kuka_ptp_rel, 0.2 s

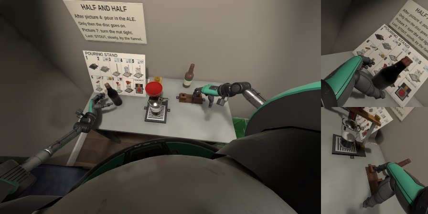R joints -28 47 11 111 64 -51 -29, 351 -348 153, -1 1 -100, 87 50 -1, 96, tips 15 -11 123, 23 102 125, 7 104 125, -10 41 66, -22 39 59. L joints 24 39 -62 55 45 32 91, 538 239 103, 49 -84 -25, -86 -50 1, 90, tips 15 6 124, 21 -99 125, 4 -99 125, -13 -99 121, -27 -98 105. Torso joints 412. Base. Head -14 60. Camera 67 -16 704, 47 -12 -87, -24 -97 0

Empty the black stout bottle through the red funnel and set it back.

L: PTP_REL {A1 1.15, A2 -3.54, A3 -0.01, A4 -2.94, A5 -0.42, A6 -0.46, A7 -0.80}
L: GRIP(90.2)
